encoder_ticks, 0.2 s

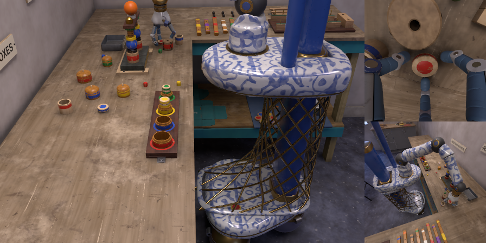R joints 24 60 -39 86 45 50 -68, 414 -400 858, 1 -1 -100, 98 -18 1, 57, tips 0 -36 146, 32 18 147, -32 18 146. Torso joints 590. Base. Camera 261 1313 1517, 3 -83 -55, -100 -2 -2
2316,2731,1603,3023,2562,2621,1276,57,0,-36,146,32,18,147,-32,18,146,590,0,0,2048

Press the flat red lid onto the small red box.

2317,2733,1606,3022,2563,2618,1275,57,0,-36,146,31,18,146,-32,18,146,590,0,0,2048
